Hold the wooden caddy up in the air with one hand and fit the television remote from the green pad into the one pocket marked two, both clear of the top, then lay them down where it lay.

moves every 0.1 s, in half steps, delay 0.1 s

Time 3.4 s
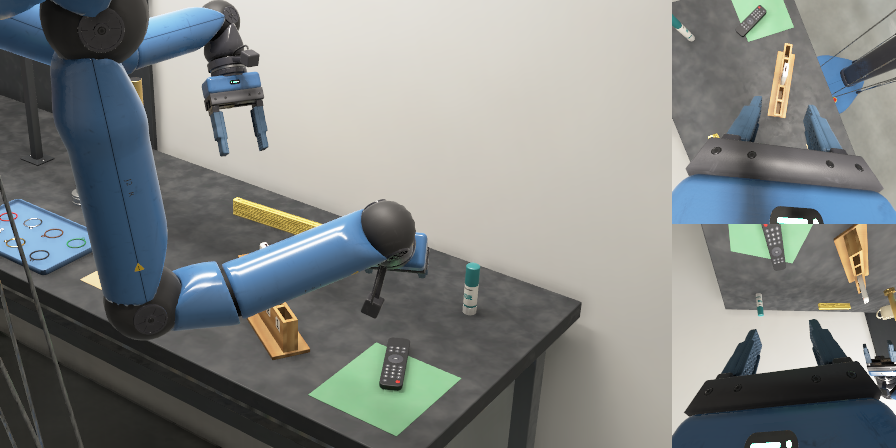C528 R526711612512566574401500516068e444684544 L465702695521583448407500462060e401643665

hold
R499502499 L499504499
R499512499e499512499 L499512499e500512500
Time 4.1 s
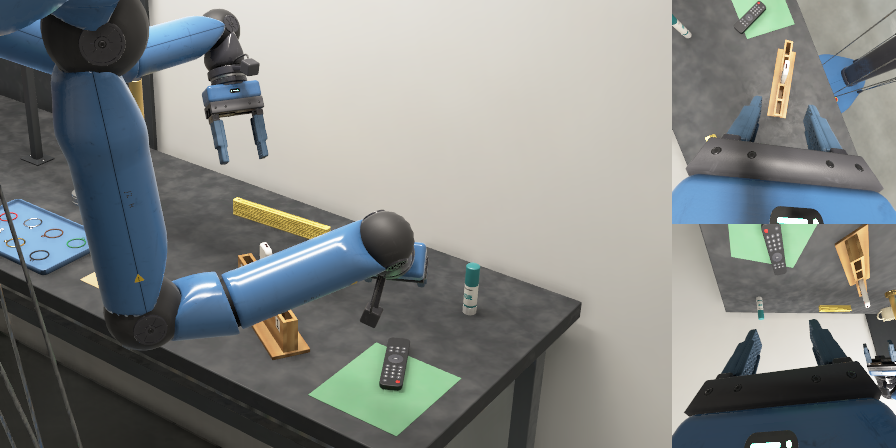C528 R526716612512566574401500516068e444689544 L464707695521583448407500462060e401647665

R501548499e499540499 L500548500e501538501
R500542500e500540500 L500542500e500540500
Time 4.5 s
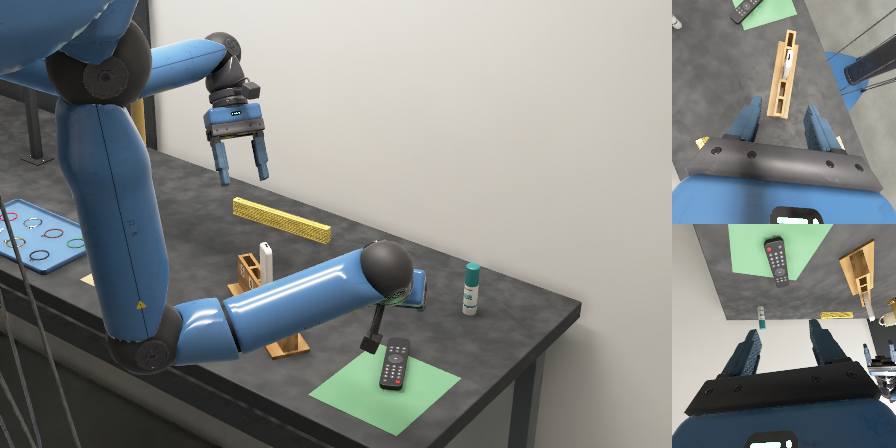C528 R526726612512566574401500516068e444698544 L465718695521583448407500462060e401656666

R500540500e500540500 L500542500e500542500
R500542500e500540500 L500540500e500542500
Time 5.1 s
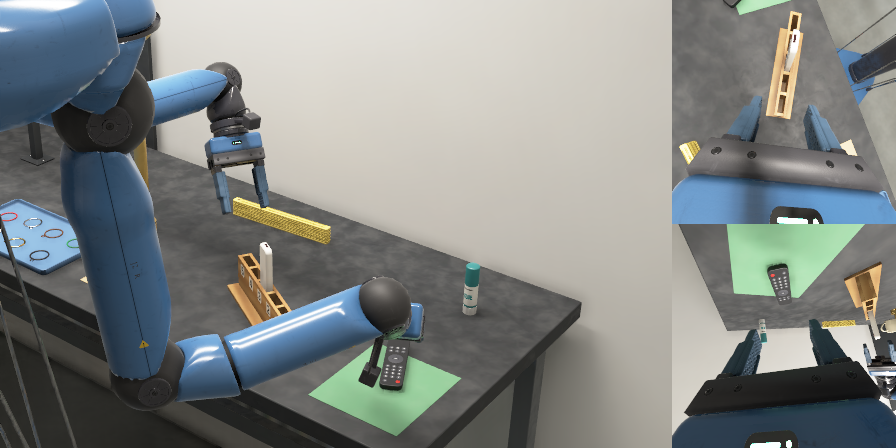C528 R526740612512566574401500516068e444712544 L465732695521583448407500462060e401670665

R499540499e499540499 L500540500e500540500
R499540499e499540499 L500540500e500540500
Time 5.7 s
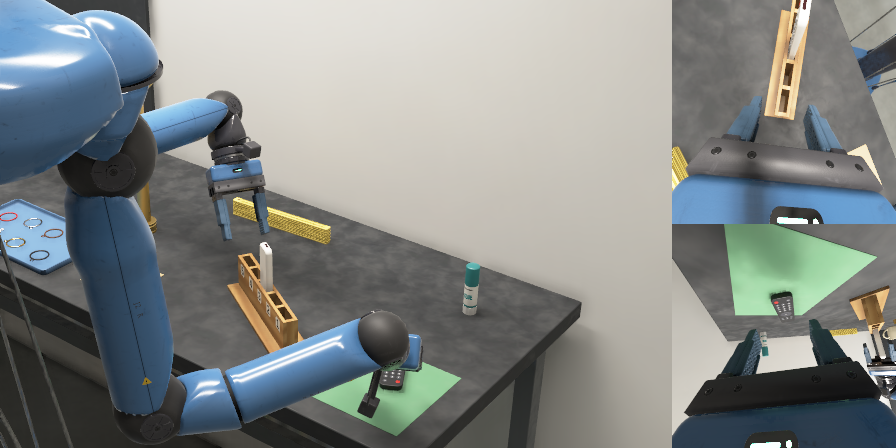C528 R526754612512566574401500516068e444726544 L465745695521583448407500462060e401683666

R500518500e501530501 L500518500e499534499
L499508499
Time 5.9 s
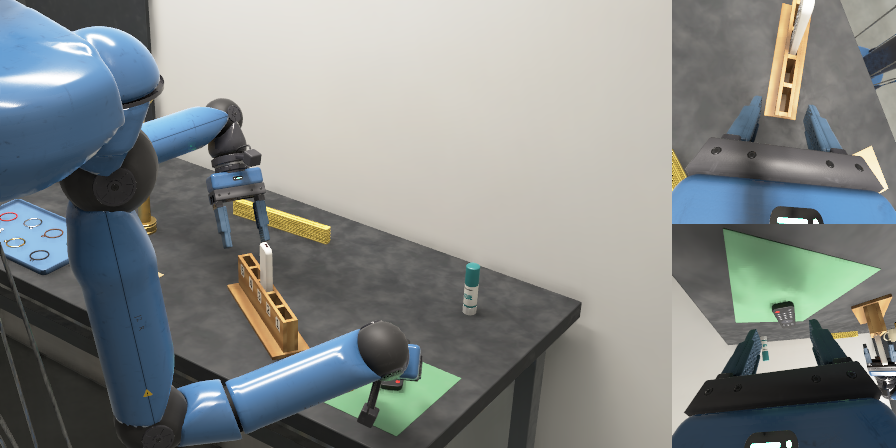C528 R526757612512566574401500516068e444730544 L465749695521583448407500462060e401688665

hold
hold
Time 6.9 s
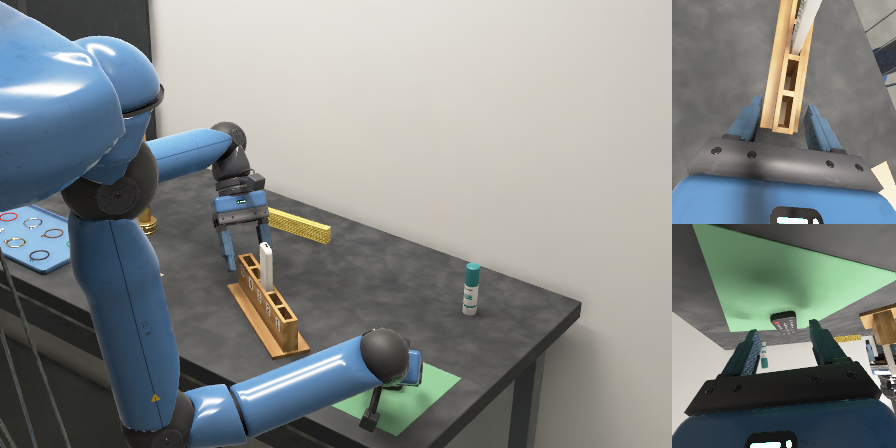C528 R527763617512566574401500516068e446732545 L466757690521583448407500462060e402692662

R502514515 L505522486
R500506508 L502512491
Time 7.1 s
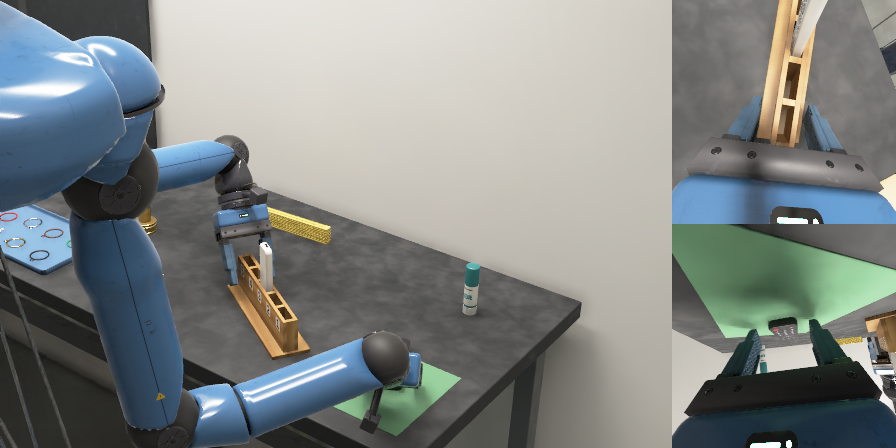C528 R528767621512566574401500516068e447732546 L468763686521583448407500462060e402694661

L501506496
hold
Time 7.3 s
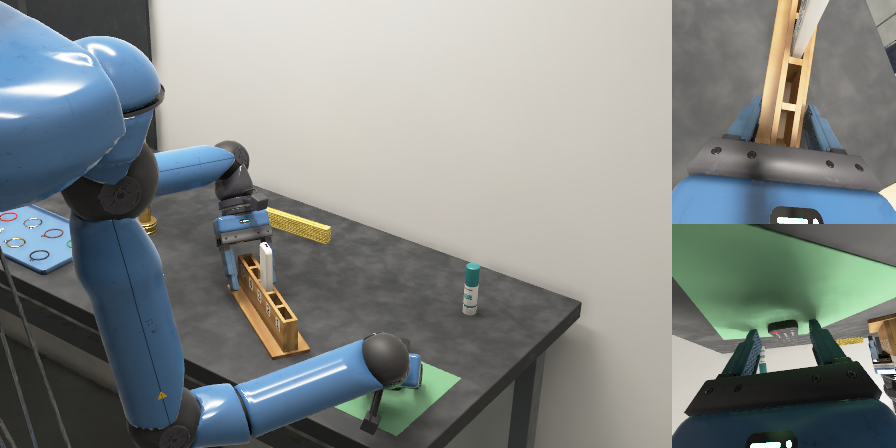C528 R528768622512565575401500516067e447732546 L468765686521583448407500462060e402694660

R500500500 L500500500
R500500500499500501460 L500498500500500500460
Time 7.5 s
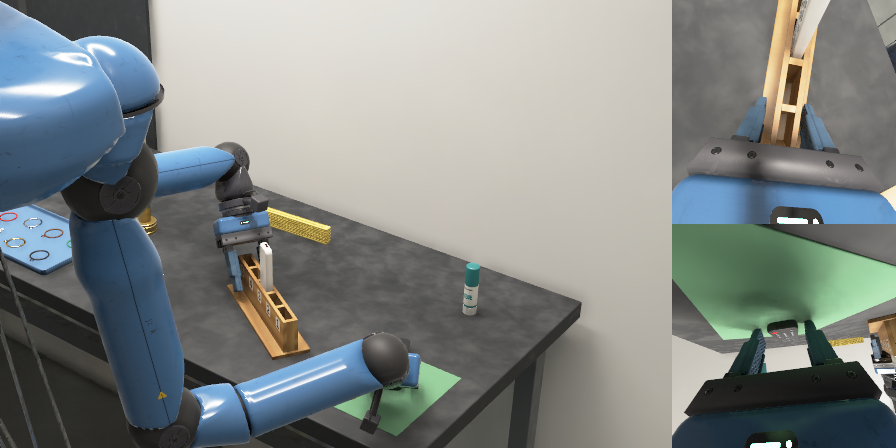C528 R528768623512565575401501516056e447732546 L468765685521583449407500462048e402694660

R500500500500500500460 L500498500500500500460
R500500500500500500460 L500500500500500500466
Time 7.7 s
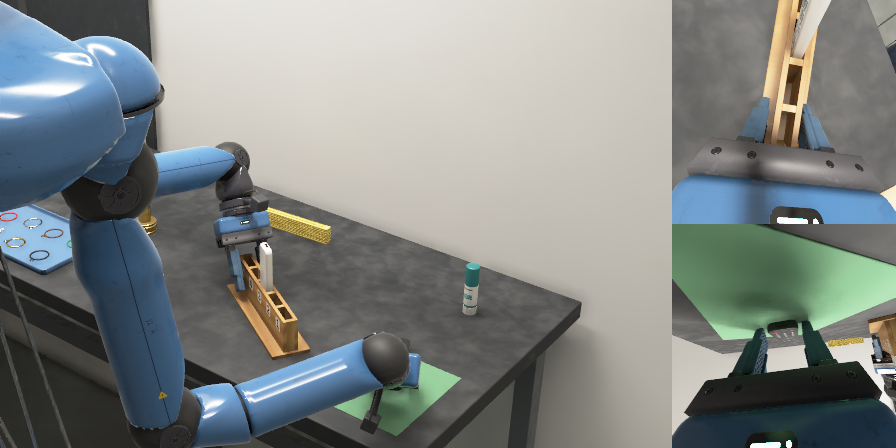C528 R528768623512566574401500516042e448732547 L468765685521583449407500462034e402694660

R499500499500500500490
R499500501500500500490
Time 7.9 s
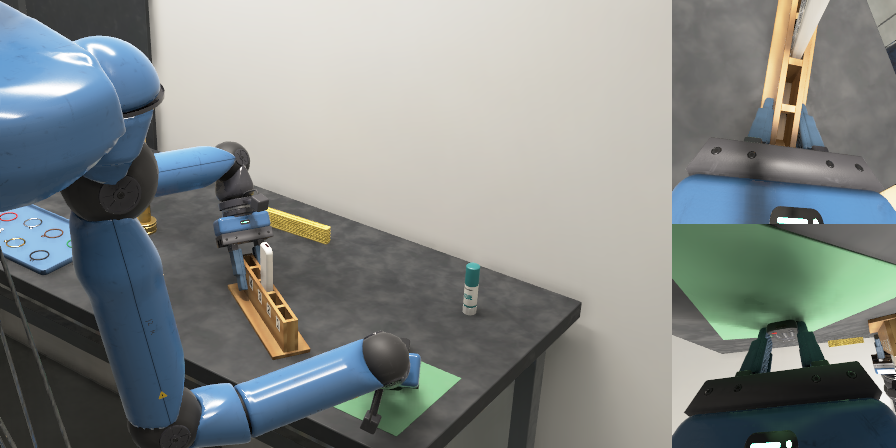C528 R528768623512566574401500516037e448731547 L468765685521583449407500462030e403694660

R500500500500500500490
R500500500
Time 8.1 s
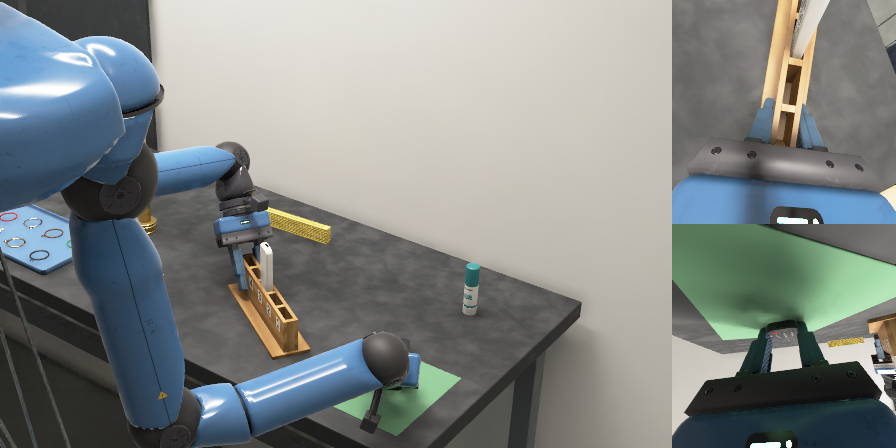C528 R528768623512566574401500516037e448732547 L468765685521583449407500462030e403694660

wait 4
R500490500501500499500 L500496500
R499476501503500494500 L500492500
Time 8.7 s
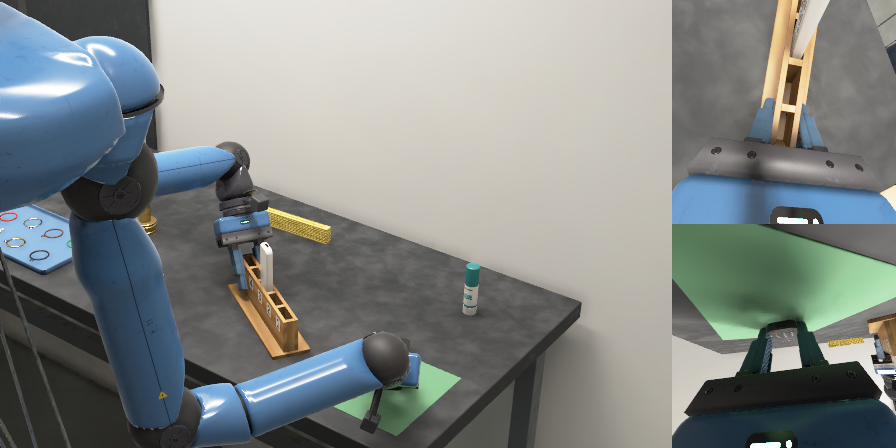C528 R528768623512566574401500516037e448732547 L468765685521583449407500462030e403694660

R499452504504496484500 L500488500
R499432507502492474500 L499484499
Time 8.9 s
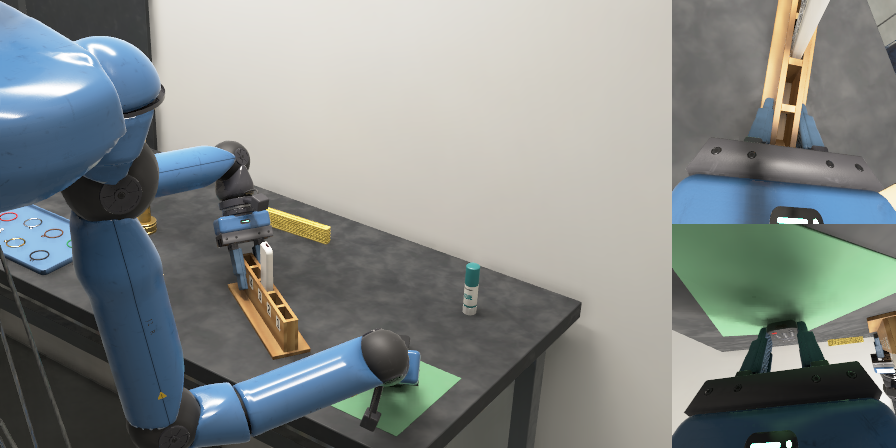C528 R528766623513565575401501516037e447732546 L468765685521583449407500462030e402695660

R498426509494486465500 L500476497
R495430509490480458500 L503466497
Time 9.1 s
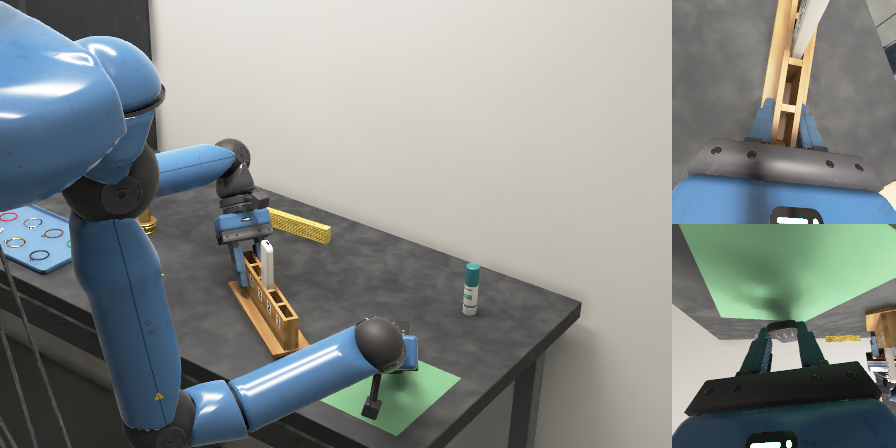C528 R528758624517563576402511513037e446732546 L468763685521584449407500462030e402695659

R493432513486478457500 L507458498497500497500
R493434513486478457500 L511456497
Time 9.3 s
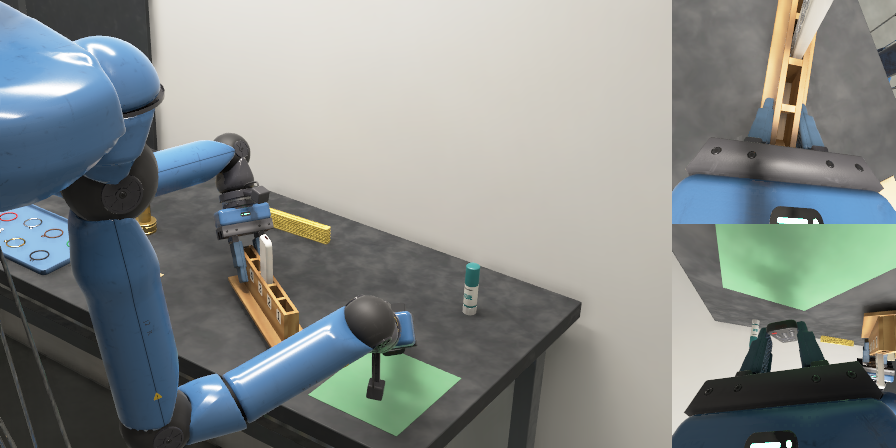C528 R527750625522563574404528505037e445732546 L469760685521584449407500462030e401696659

R492434514486478457500 L515452495500500497500
R492436514483478457500 L520452494501500496500
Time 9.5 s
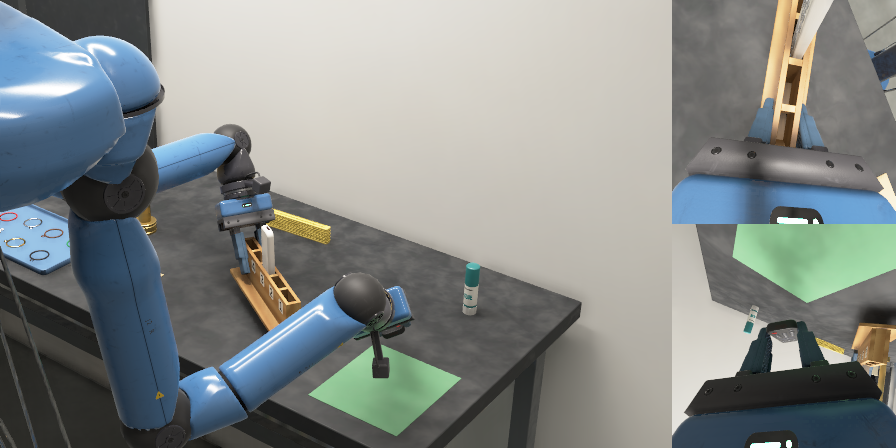C528 R527743626526563573410543495037e445732546 L470755685522583449407501462030e401697658

R492436514481478458500 L527454492500500494500
R491436516481480458500 L532456492500500492500
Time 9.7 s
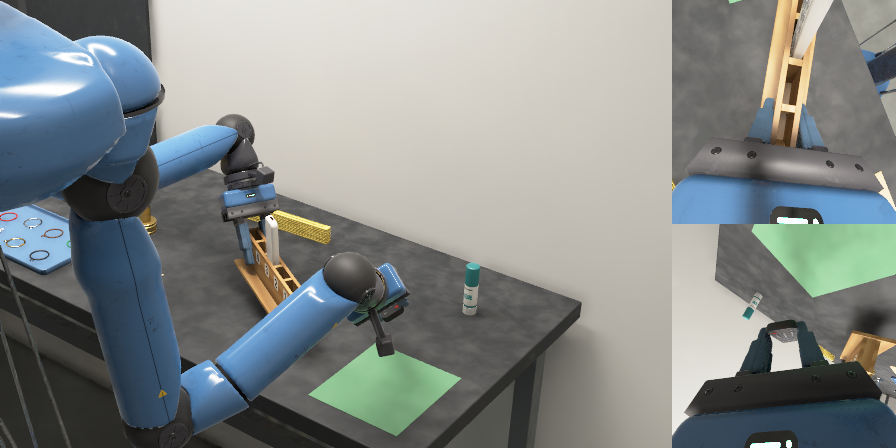C528 R526736628531563571420557484037e446732547 L472750684523583450407503462030e402697657

R489436517483480457500 L536462490500500492500
R487436518481480458500 L538466489501500493500
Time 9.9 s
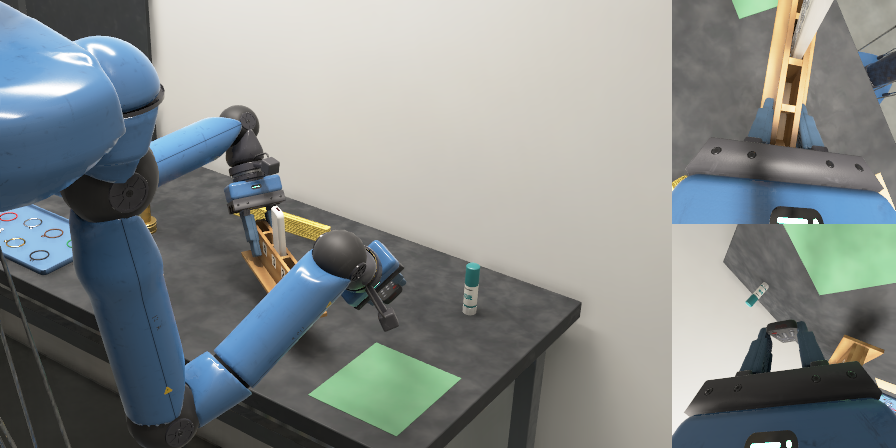C528 R525729630536563569432568473037e447731549 L476745684525583450408505462030e403696657

R487436518481482458500 L541468488502500491500
R488436519480482457500 L543472488501500490500
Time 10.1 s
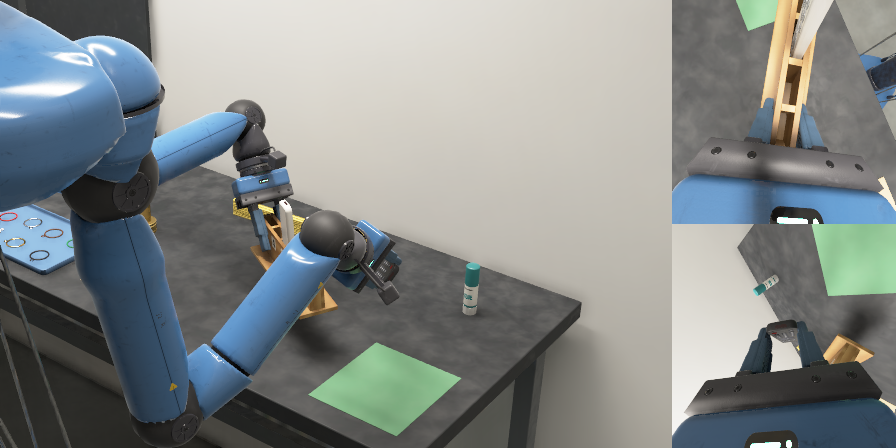C528 R524724631539562568442574466037e448731551 L479743683527583450408507462030e405694657

R485436519479482458500 L545476487501500490500
R484436520477484460500 L546478488502500491500
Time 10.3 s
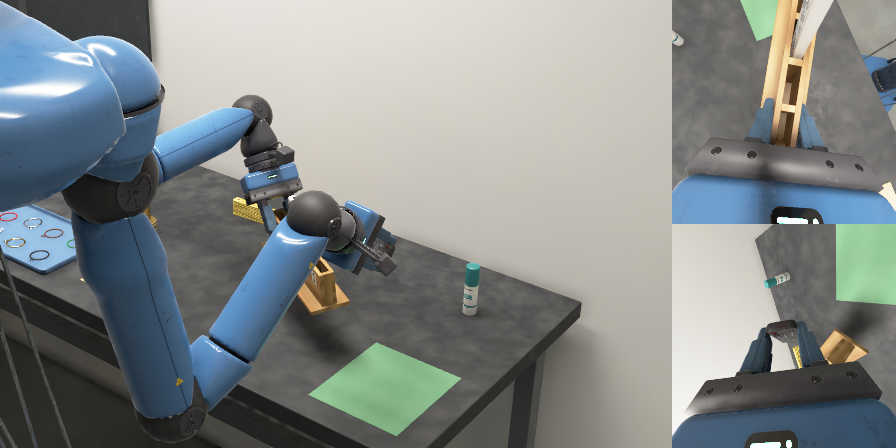C528 R522717633545560566458579456037e450731553 L484740681529583452408511462030e407692657

R484438520476484458500 L543482488502500491500
R481438521476484458500 L541484488501500490500
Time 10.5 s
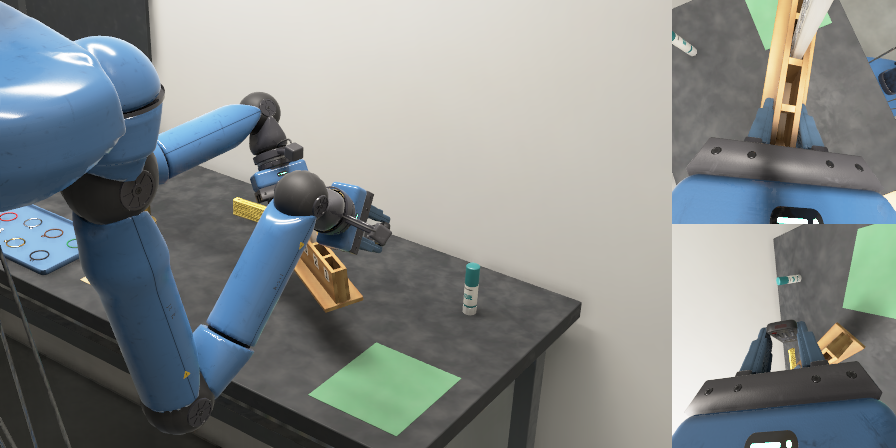C528 R520708636552558563478580445037e451730557 L490737680532582453408515463030e410690656

R478440521474486460500 L535490489500500492500
R475442521470488462500 L529490492501500493500
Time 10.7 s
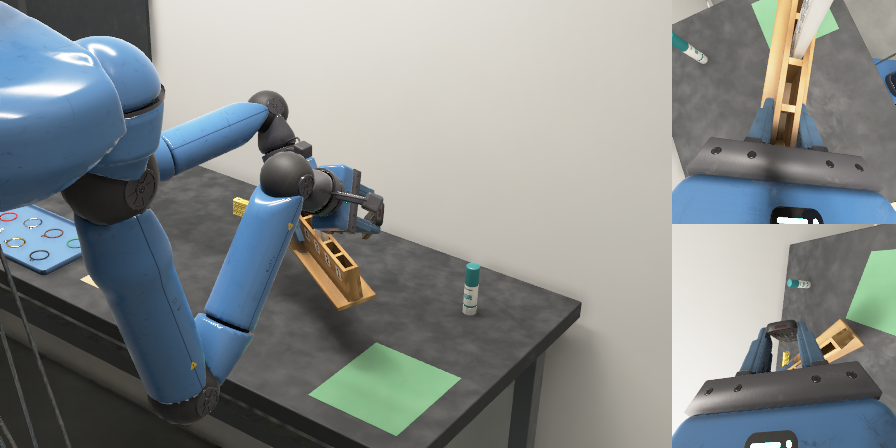C528 R518701638557555561495577436037e452729561 L495735679535581454409518463030e412688656

R474446519469488463500 L524492495501500493500
R474452519467488464500 L518494495501500493500
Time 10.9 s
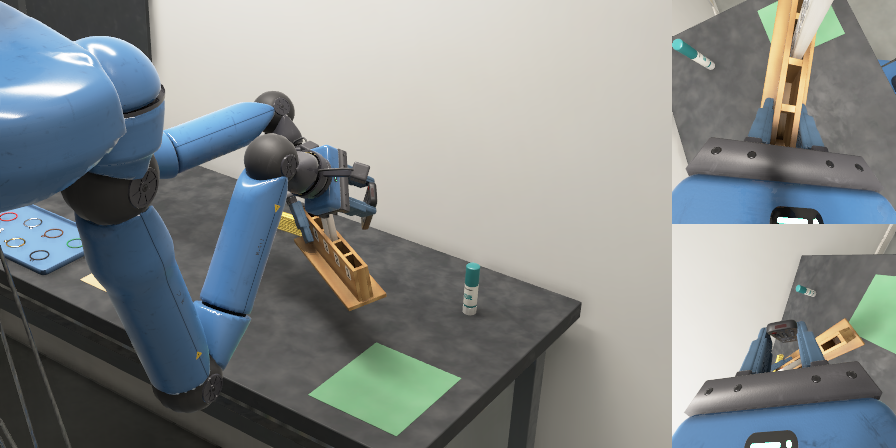C528 R516696640561553559506571430037e453727566 L498735678537581454409520463030e414686655

R471462517462490468500 L514496494
R467472513459492470500 L510496495501500496500
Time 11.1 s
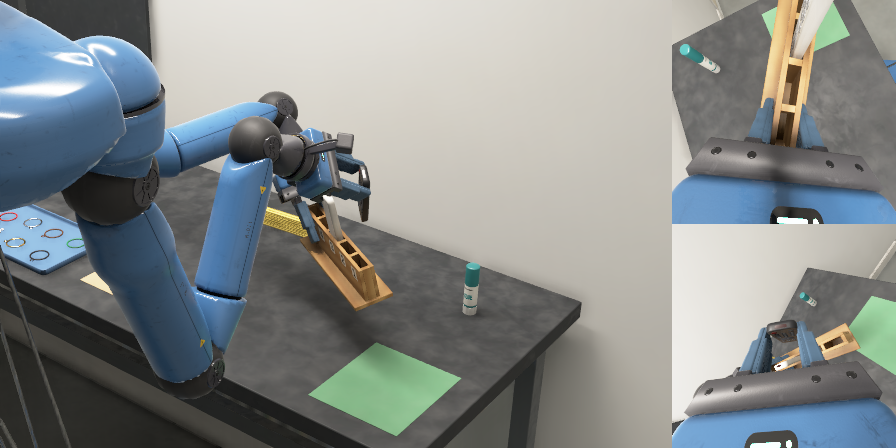C528 R514690642566551555519560422037e453726572 L501734678538581455410522463030e414685655

R466490507458494475500 L507496498
R466506504457494479500 L501498499498500496500
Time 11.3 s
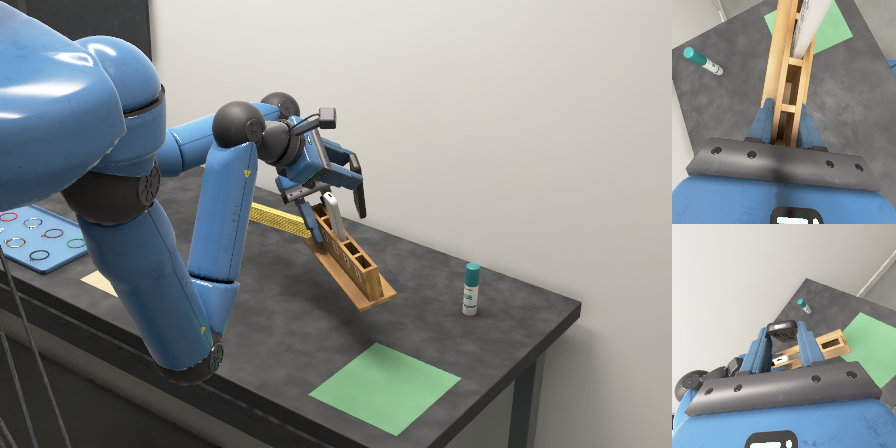C528 R509686644571551548530540413037e451724577 L502734677540581456410525463030e415685655

R469520498460494485500
R471530493463496490500 L499498499
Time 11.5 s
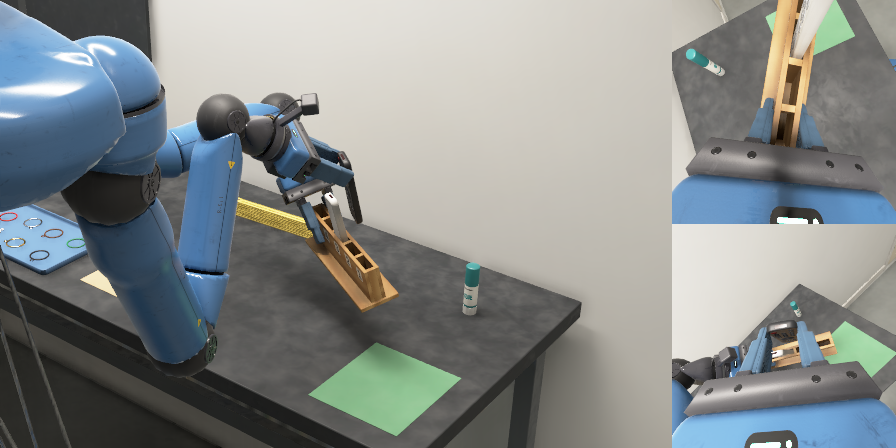C528 R506687645575552541534522409037e449723580 L503734677541580456411526463030e415685655

R480528492473496494500
R490518493486498498500
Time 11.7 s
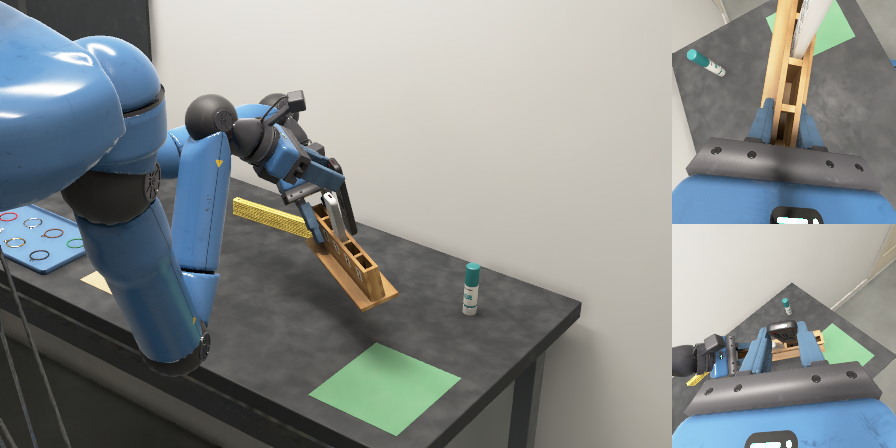C528 R503689644576554536536511407037e446724579 L503734677541580456411526463030e415685655

R496508496494500500500
hold
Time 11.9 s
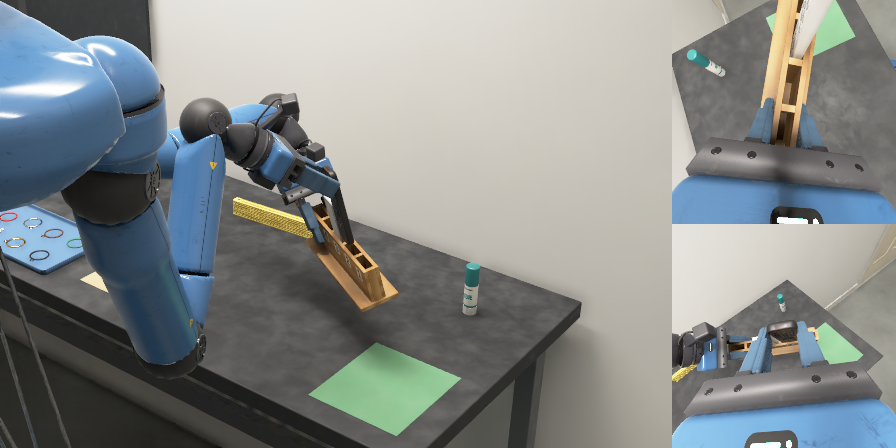C528 R501692644577556532538502407037e445724579 L503734677541580456411526463030e415685655

hold
hold
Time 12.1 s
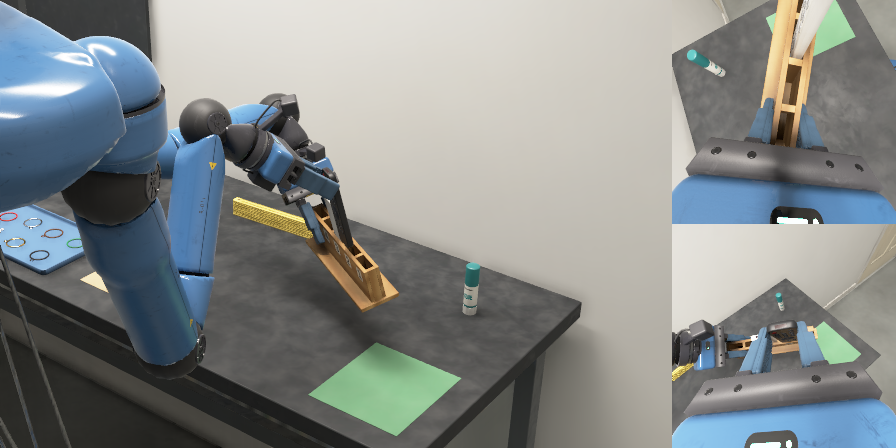C528 R501693643577556531538500407037e445724579 L503734677541580456411526463030e415685655

hold
L499496499
L499494499
R499498499
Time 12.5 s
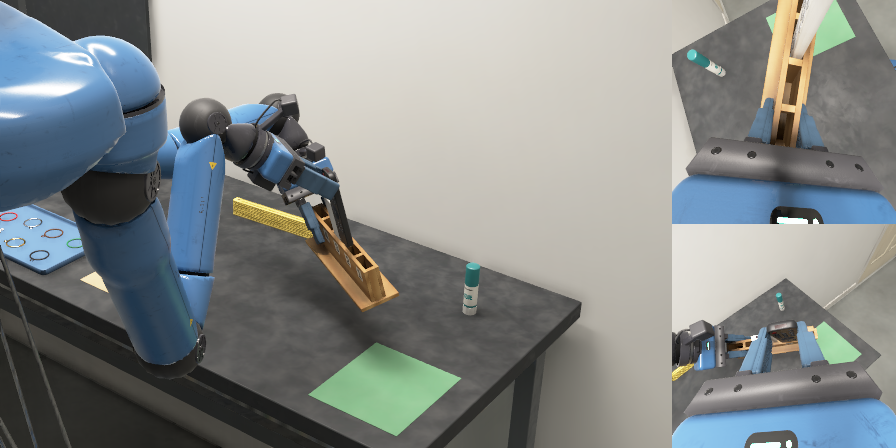C528 R501693643577556531538500407037e445724579 L503734677541580456411526463030e415685655

hold
hold
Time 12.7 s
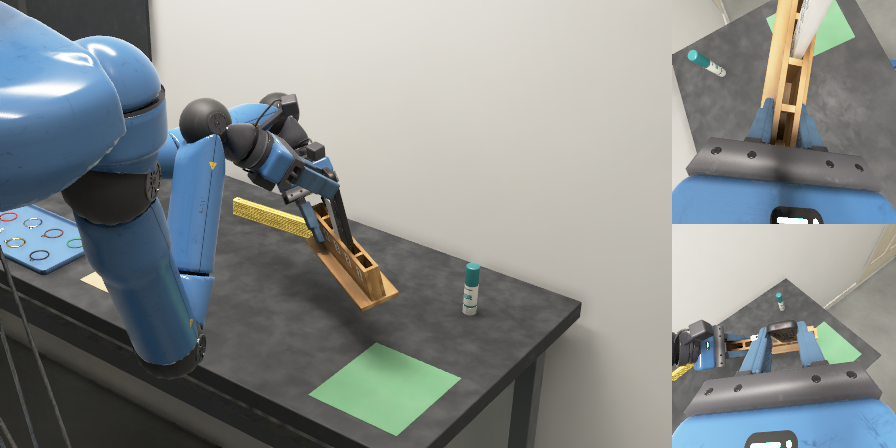C528 R501693643577556531538500407037e445724579 L503734677541580456411526463030e415685655

R502500504499500499500
R505502507
R507508510
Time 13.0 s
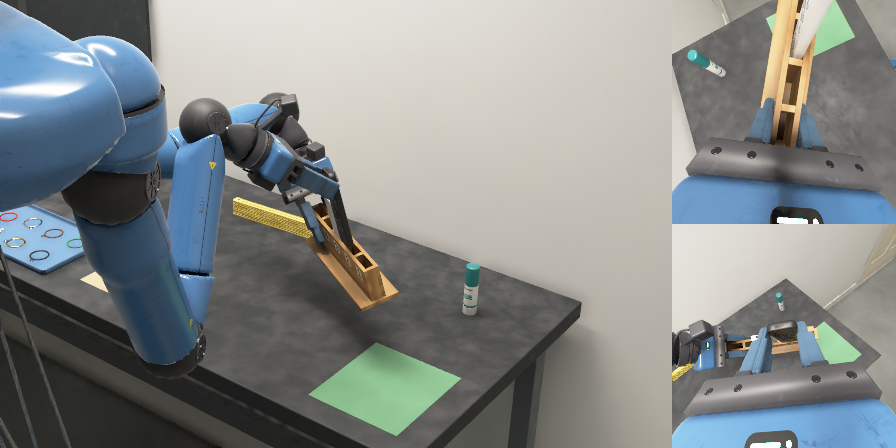C528 R501693644577556531538500407037e445724579 L503734677541580456411526463030e415685655

R509512511
R506514505
